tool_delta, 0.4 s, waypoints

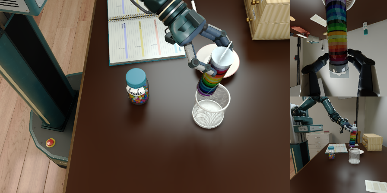R 122 475 354, 66 50 -56, 64 0 77, 39, tips 0 -28 122, 10 26 123, -10 25 123. Camera 724, -6 86 50, 100 6 0

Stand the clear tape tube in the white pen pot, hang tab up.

R503505503502496502485t500515496i500487497m500489497
